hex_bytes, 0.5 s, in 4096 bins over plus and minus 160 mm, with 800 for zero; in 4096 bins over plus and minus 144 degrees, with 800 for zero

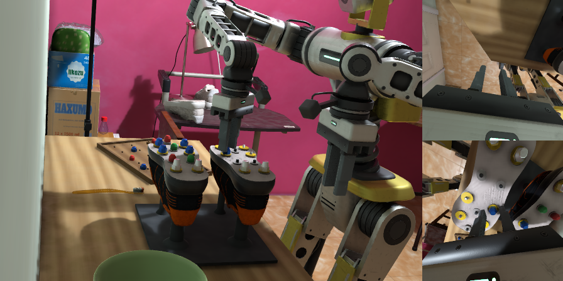R 81 353 1175, 0 100 0, -56 0 -83, 30. L 249 303 849, 0 100 0, -26 0 97, 30. Base. Camera 1350, 3 28 96, 99 -12 0

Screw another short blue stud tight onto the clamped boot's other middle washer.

42564D64D802802789BAD800800800800800800B92800800800
